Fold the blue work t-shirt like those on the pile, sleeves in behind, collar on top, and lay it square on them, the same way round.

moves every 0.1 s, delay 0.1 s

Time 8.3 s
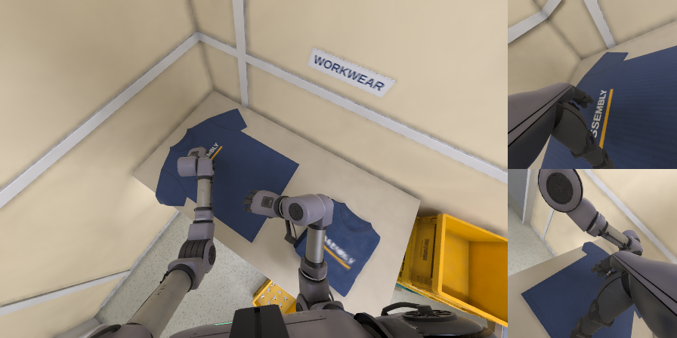C568 R504661272501600502405500530096t515488623i526605624m505606625r484606622l460602603e540652200 L436701340500600500510500401096t515512623i526395624m505394625r484394622l460398603e454646237

R498499499498502501500
R500499500
hold
hold
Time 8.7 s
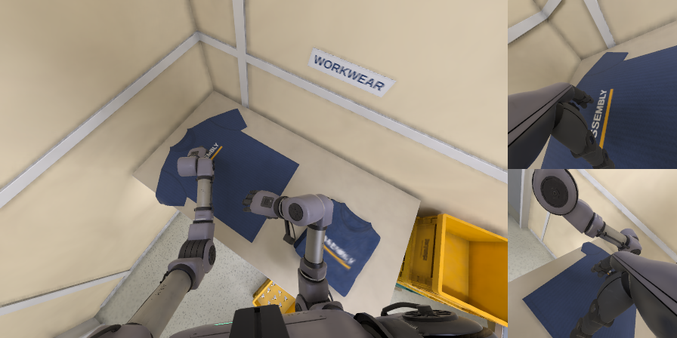C568 R503661271500600500405500532096t515488623i526605624m505606625r484606622l460602603e540652200 L436701340500600500510500401096t515512623i526395624m505394625r484394622l460398603e454646237

hold
Rt500503501i500497501m500497500r500497500l500498501 L486490503500505500500t500498501i500502501m500503500r500503500l500502501
Rt500509502i500496501r501494500l501496502 L472481506500510500500t500491502i500504501r501506500l501504502
R498500500t500501500i500499500m500499500r500499500l500499500 L464476508500511500500t500499500i500501500m500501500r500501500l500501500
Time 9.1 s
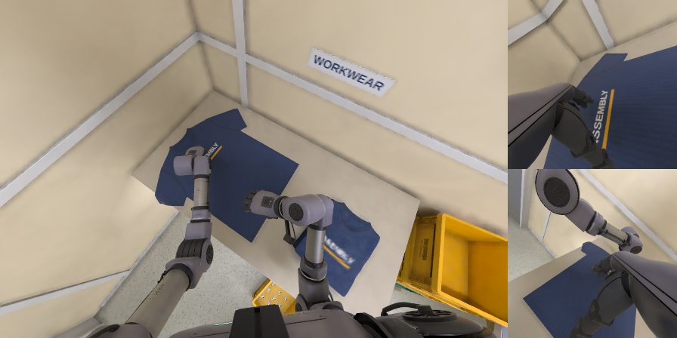C568 R503661271500600500405500532096t515491624i526603625m505604625r484603622l461600604e540652200 L430697341500600500503500400096t515509624i526397625m505396625r484397622l461400604e448646239

R499500500500501500500t500501500i500498500m500497500r500498500l500499501 L467477507500511500500t500499500i500502500m500503500r500502500l500501501
Rt500502500i500495500m500495500r500496500 L467477507500512500500t500498500i500505500m500505500r500504500
Rt500506500i499494500m500494500l500498501 L467476507500511500500t500494500i499507500m500505500l500502501
Rt500506500i500495500m500495500r500495500l501496502 L466476507500511500500t500494500i499505500m500505500r500505500l501504502
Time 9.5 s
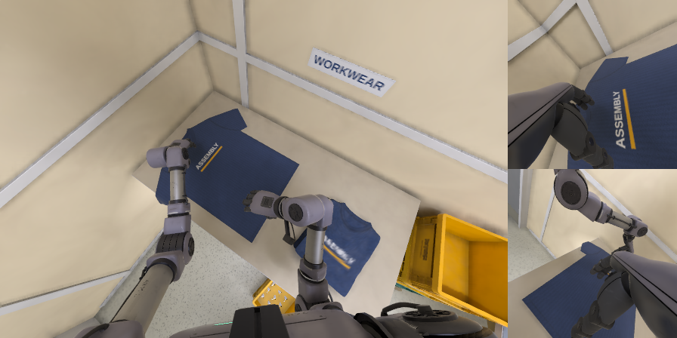C568 R503661271500600500405500533090t515494624i525598625m505600625r485599622l461599605e540652199 L417688344500600500488500401090t515506624i525402625m505400625r484400622l461401605e437644242

Rt500505500i500495500m500495500r500495500l501494503 L467478507500511499500t500495500i500504500m500505500r500505500l501506503
Rt500506500i499494500m500495500r500495500l501495503 L467478507500511499500t500496500i500504500m500505500r500505500l501505503
Rt500506500i499495500m500495500r500495500l501493503 L467477507500511500500t500495500i500505500m500505500r500505500l501506502
Rt500505500i499495500m500495500r500495500l501498501 L468477507500511500500t500495500i500505500m500505500r500505500l501502501
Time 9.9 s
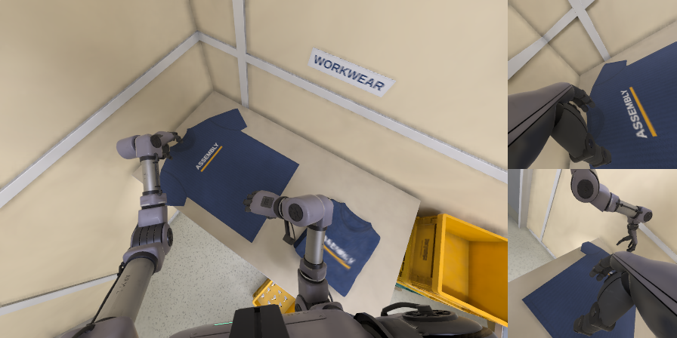C568 R503661271500600500405500533074t515503624i524590625m505593625r485593622l463592608e540652199 L401677347500600500469500405076t515499624i525408625m505407625r485407622l463409608e419635250

Rt500505500i499495500m500495500r500495500l501497501 L468477507500511500500t500495500i500505500m500505500r500505500l501503501
Rt500505500i499495500m500495500r500495500l501495501 L467477507500511500500t500495500i500504500m500505500r500505500l501505501
Rt500505500i500495500m500495500r500495500 L466477507500511500500t500492500i500504500m500502500r501506500l501506501
Rt500505500i500495500m500495500r500495500l501495500 L467478508500511500500t501477499i499512500m500506500l501505500
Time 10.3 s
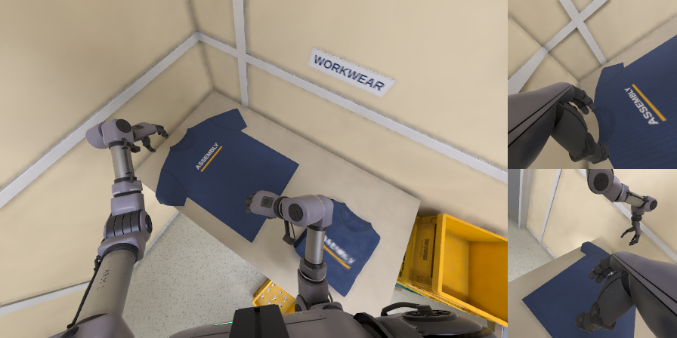C568 R503661271500600500405500533063t515508624i524585625m505587625r486587622l464586610e540652199 L388668350500600500455500411065t515493624i524413625m505412625r486413622l464413609e411627256

Rt500505500i500496500m500495500r500495500l501496500 L470479507500510500500t500499500i500503500m500503500r500502500l500502500
Rt500503500i500498500m500499500r500496500l501496500 L481486504500507500500t500499500i500503500r500501500l500501500
Rt500515499i499492500m500496500 L493495501t499509500i500497500m500501500
Rt499500500i500499500m500499500l500500499 Li500498500
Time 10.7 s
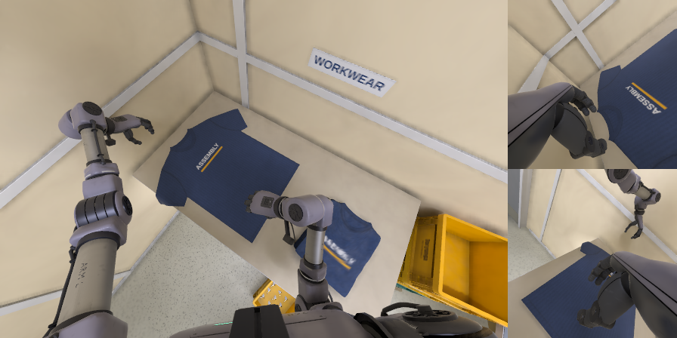C568 R503661272500600500405500533053t515513624i524580625m505583625r486581622l465581610e540652199 L378661352500600500444500417053t515485624i524419625m505416625r486416622l464417609e404611265

Rt500497500i500501500m500498500l500500499
R500500500 Lm500501500
R500503500l500500501 L501503500
R500508500l500500501e500508500 L501508500e500509499
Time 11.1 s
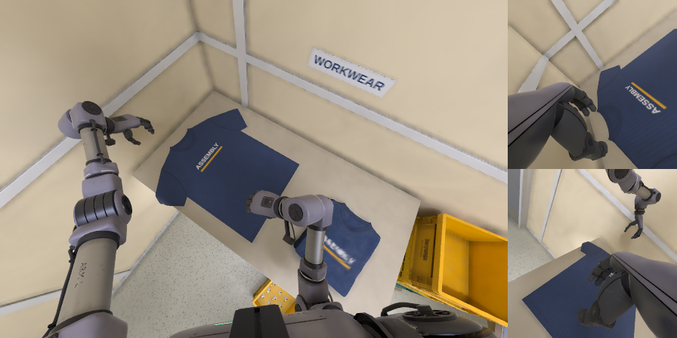C568 R503661271500600500405500533052t515514624i523580625m505581625r486581622l465581609e540652199 L378661352500600500444500417057t515489624i524417625m505417625r486416622l464417609e404610266

R500514500e499515501 L500514500e500516499
R500518499e500520501 L499519499e500521500
R500522500e500521499 L499521500e500521500
R500526500e502521498 L500526500e501521501
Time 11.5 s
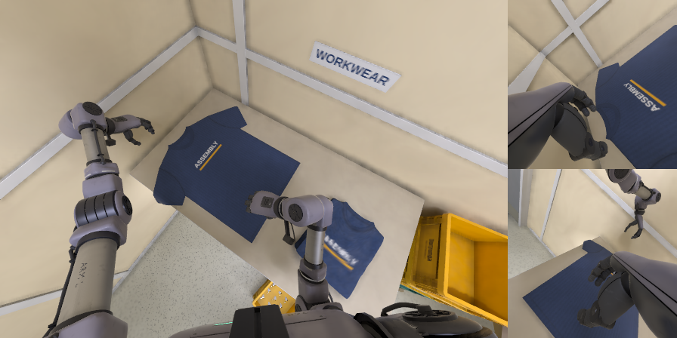C568 R503661271500600500405500533052t515513624i523580625m505581625r486581622l465581610e540651199 L378661352500600500444500417057t515489624i524417625m505417625r486416622l464417609e404609266

R500526500e502521498 L501526500e501521501
R500522500e500520499 L500522500e501521500
R500520500e500520500 L499520500e500521500
R500520500e500520500 L500520500e500520500
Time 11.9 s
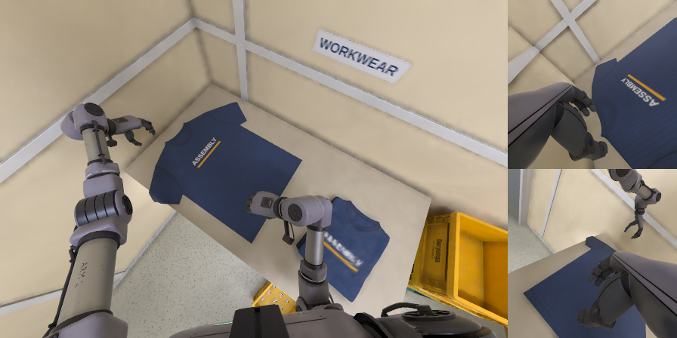C568 R503663271500600500405500533052t515513624i523580625m505581625r486581622l465581610e540652198 L378663352500600500444500417057t515489624i524417625m505417625r486416622l464417609e404610266

R500519500e500520501 L500519500e500520500
R500520500e500521501 L500520500e500521500
R500520500e500521500 L500520500e500521500
R500522500e500521500 L500522500e500521500
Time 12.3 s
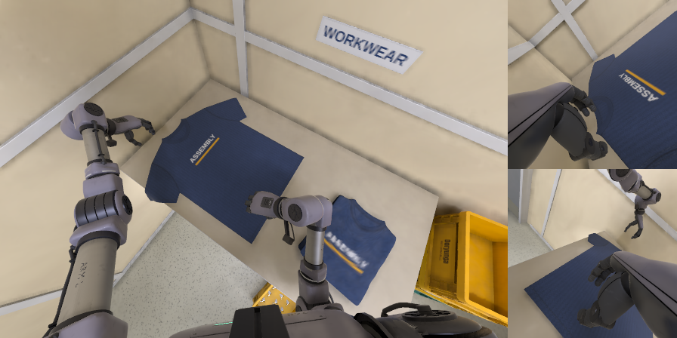C568 R503663271500600500405500533052t515513624i523580625m505581625r486581622l465581610e540652198 L378663352500600500444500417057t515489624i524417625m505417625r486416622l464417609e404610266

R500521500e500521500 L500522500e500521500
R500520500e500520501 L500520501e500521500
R500521500e500521500 L500521500e500522500
R500520500e500521501 L500520500e500521500
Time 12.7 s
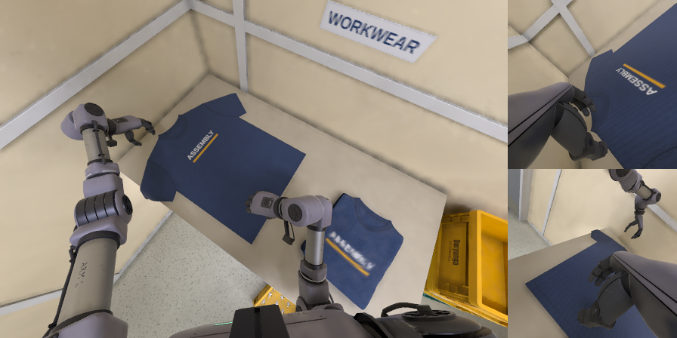C568 R503663271500600500405500533052t515513624i523580625m505581625r486581622l465581610e540652198 L378663352500600500444500417057t515489624i524417625m505417625r486416622l464417609e404610266

R500520500e500521500 L500521500e500521500
R500520500e500521500 L500520500e500521500
R500520500e500520500 L500520500e500521500
R500518500e499520502 L500518500e500521499
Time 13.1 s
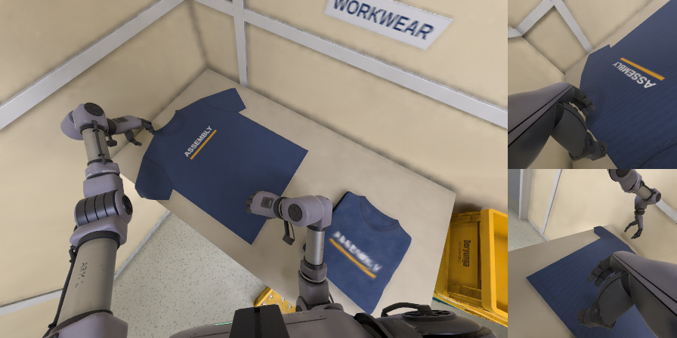C568 R503663271500600500405500533052t515513624i523580625m505581625r486581622l465581610e540652198 L378663352500600500444500417057t515489624i524417625m505417625r486416622l464417609e404610266

R500514500e498520504 L500514500e499521499
R500508500e498513503 L500507500e499513499
hold
hold
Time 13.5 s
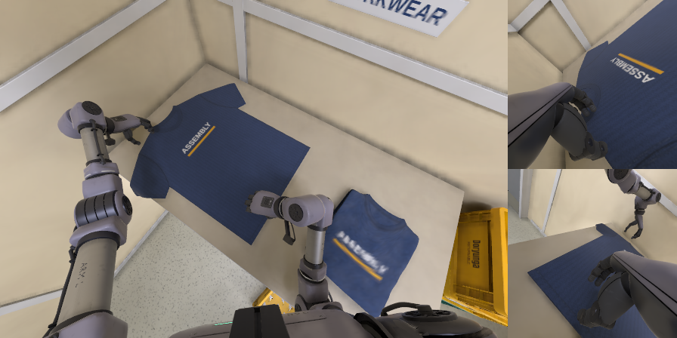C568 R503661271500600500405500533052t515513624i523580625m505581625r486581622l465581610e540652199 L378660352500600500444500417057t515489624i524417625m505417625r486416622l464417609e404611266

L500501500
hold
hold
R500509499 L499509500
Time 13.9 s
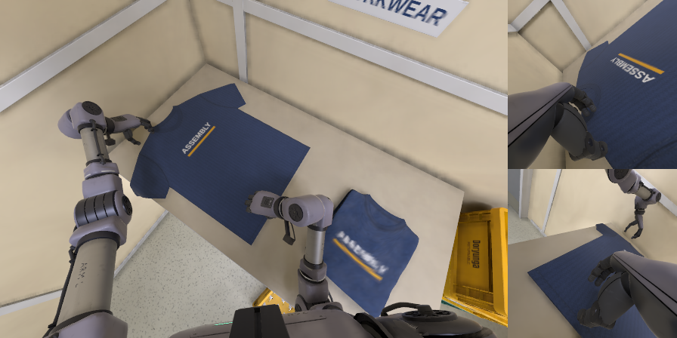C568 R503661271500600500405500533052t515513624i523580625m505581625r486581622l465581610e540652199 L378661352500600500444500417057t515489624i524417625m505417625r486416622l464417609e404611266

R500517497 L498517500
R500518496500499501500 L498519499501500500500
R499516497 L498517499
R500514498501500501500 L498514499501499499500
